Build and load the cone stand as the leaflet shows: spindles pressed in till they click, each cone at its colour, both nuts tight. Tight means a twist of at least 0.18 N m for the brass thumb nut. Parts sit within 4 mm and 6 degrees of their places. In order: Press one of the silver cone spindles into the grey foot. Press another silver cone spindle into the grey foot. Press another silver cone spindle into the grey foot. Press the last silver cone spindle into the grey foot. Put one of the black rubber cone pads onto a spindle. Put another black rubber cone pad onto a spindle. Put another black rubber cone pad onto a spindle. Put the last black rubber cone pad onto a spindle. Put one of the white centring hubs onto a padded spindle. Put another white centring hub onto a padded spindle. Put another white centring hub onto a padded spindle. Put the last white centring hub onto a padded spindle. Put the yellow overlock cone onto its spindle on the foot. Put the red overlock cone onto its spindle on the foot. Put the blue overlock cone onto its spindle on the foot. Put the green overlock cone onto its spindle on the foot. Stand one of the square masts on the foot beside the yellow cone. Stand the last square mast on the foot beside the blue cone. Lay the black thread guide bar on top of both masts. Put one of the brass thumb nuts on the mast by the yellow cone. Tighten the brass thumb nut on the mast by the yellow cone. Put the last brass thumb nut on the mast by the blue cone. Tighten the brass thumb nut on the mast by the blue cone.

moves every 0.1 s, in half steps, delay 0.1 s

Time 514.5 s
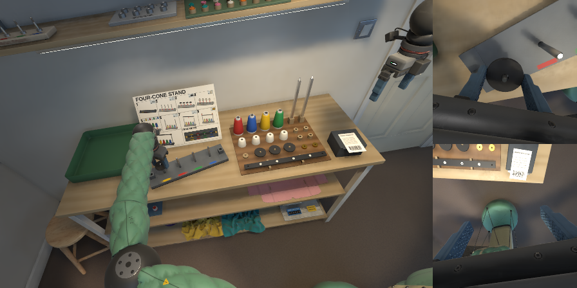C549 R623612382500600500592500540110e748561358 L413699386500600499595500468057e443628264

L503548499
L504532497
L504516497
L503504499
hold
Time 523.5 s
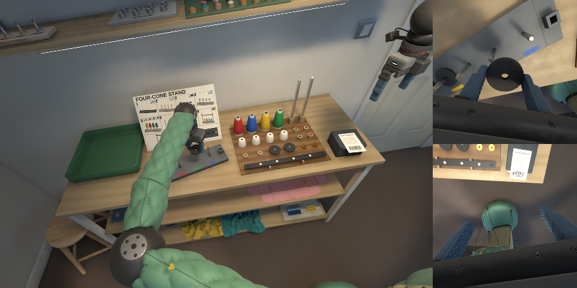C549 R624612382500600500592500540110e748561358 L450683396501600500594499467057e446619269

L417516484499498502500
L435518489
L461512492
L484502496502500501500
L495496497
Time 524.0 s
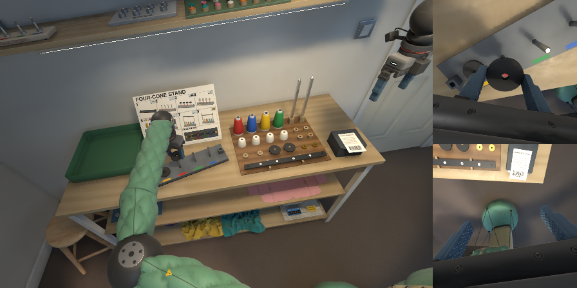C549 R623612382500600500592500540110e748561358 L432688394500600500595499468057e444623267

hold
L503496499
hold
hold
hold
L505496498
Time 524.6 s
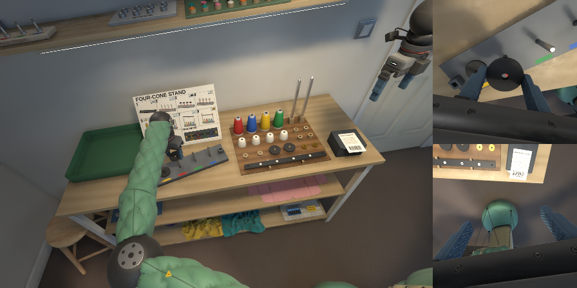C549 R623612382500600500592500540110e748561358 L431688394500600500595500468057e444623267

L507494499
hold
hold
hold
L501506498
L501518498e506508517
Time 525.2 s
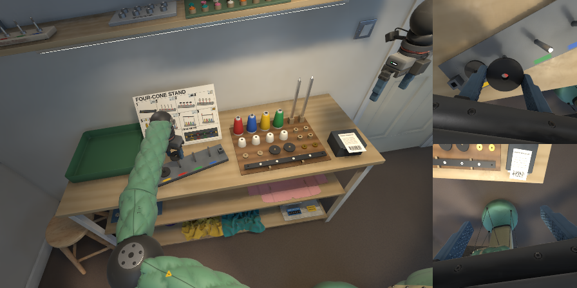C549 R623612382500600500592500540110e748561358 L432688394500600500595500468057e444623267

L501526498
L503528499
L503542499
L503554499
L501556498
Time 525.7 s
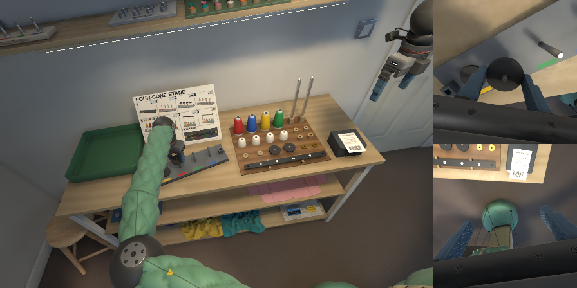C549 R623612382500600500592500540110e748561358 L432698394500600500595500468057e444628268

L501548498e507520520
L503532499e507516520
L504516497e505518519
L504506497e506512522
hold
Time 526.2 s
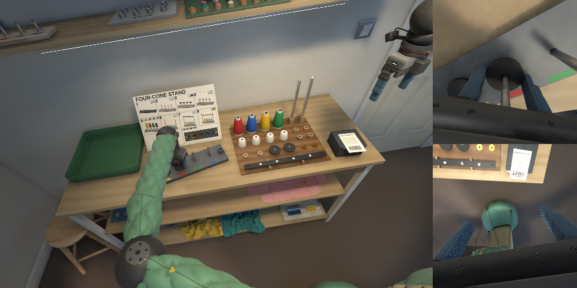C549 R623612382500600500592500540110e748561358 L432709394500600500595500468057e444631269

hold
hold
L503496499500500500510
hold
hold
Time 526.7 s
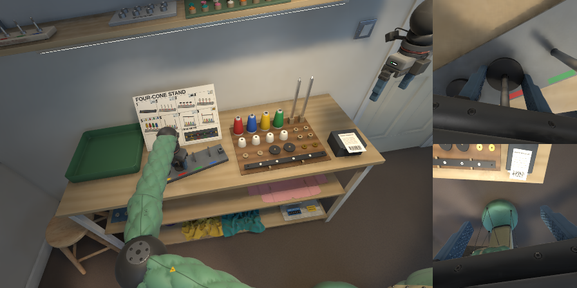C549 R623612382500600500592500540110e748561358 L432709394501600500595499468066e444631269

hold
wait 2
L501480498
L503460499
L504438500
L508424502500502500500e508478518
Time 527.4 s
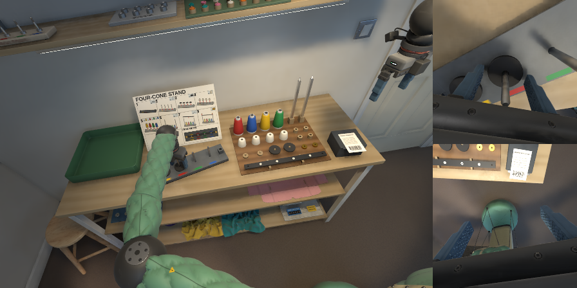C549 R623612382500600500592500540110e748561358 L432706394500600500595500468067e444629268

L522412514500504500500e514468528
L541412525500506500500e518470537
L567426532500506500500e521474544
L587452530499504502500e521482544
L600470526499506502500e520492543
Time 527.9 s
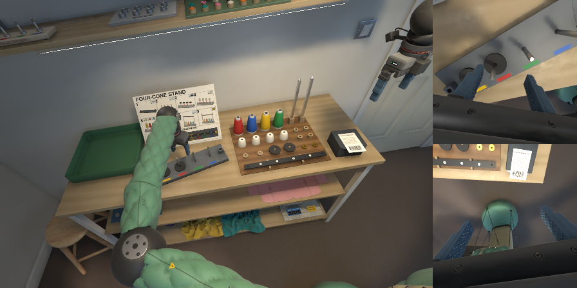C549 R624612382500600500592500540110e748561358 L443684400500600500593500464067e448619273

L604484519500506500500e517498539
L610494515501506498500e519494540
L610500513500506500500
L609502510500506500500
L607506509501506498500e520506543
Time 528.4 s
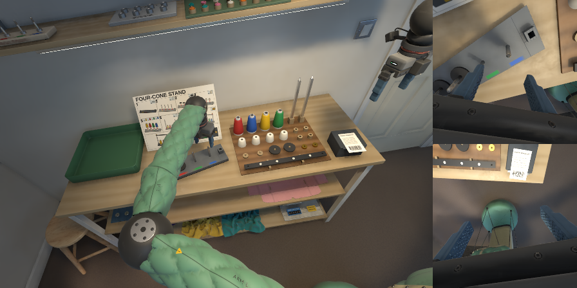C549 R624612382500600500592500540110e748561358 L472682404499600500591501459067e451617280

L612508509501506498500e524502548
L608510507500506500500e527504551
L607512509500506500500e528506552
L607512509500504500500e531508556
L608514507500504500500e533510557
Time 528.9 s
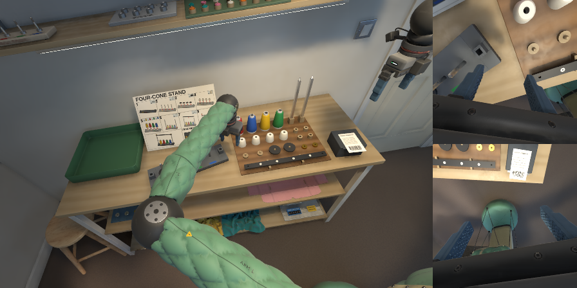C549 R624612383500600500592500540110e748561357 L499685407500600500589501454067e456616288

L606516506501506498500e534510555
L604518507499506497500e537510557
L605518508498506499500e541514562
L607520509500506500500e545514564
L601520508501506498500e545512559
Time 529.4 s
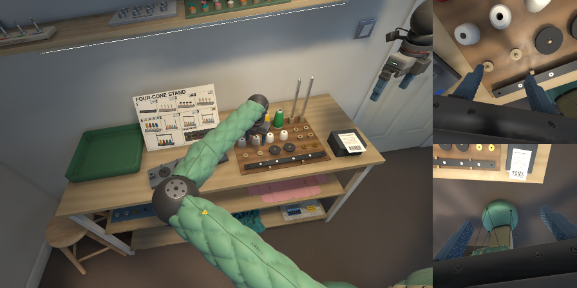C549 R624612383500600500592500540110e748561358 L532691410500600500586500449067e467616305

L587516507501504498500
L568514505500504500500
L545508502
L521502500
L505498498
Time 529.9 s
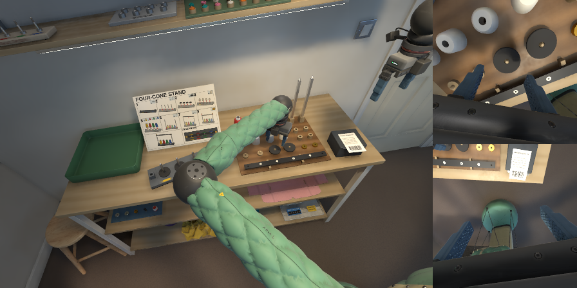C549 R624612383500600500592500540110e748561358 L551695411500600500584500446067e474618313

hold
hold
hold
hold
L497498496
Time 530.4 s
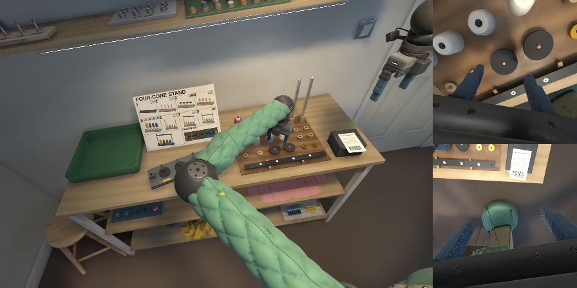C549 R624612383500600500592500540110e748561357 L552695412500600500584500446067e475618313

L496498495
L496498495
hold
hold
hold
L498512499
